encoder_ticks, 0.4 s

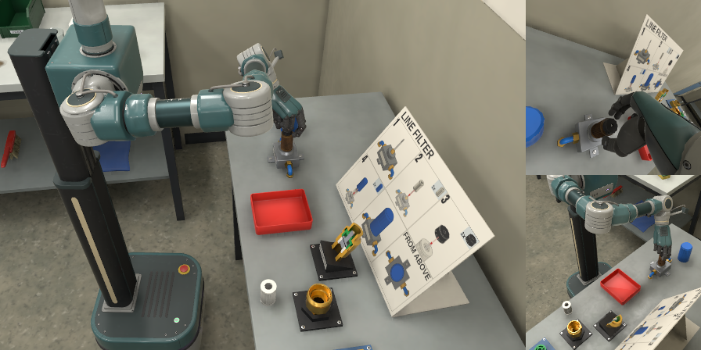R joints 98 6 -104 100 -115 97 -54, 504 90 118, 0 1 -100, 85 -53 0, 40, tips 15 19 124, 24 74 125, 7 75 125, -10 40 66, -22 40 58. Torso joints 728. Base. Camera 425 -958 968, 1 71 -70, 100 0 1
3163,2113,865,3186,744,3154,1438,40,15,19,124,24,74,125,7,75,125,-10,40,66,-22,40,58,728,0,0,2048

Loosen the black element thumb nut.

3115,1988,897,2903,975,3359,1841,40,15,19,124,24,74,125,7,75,125,-10,40,66,-21,40,59,730,0,0,2048
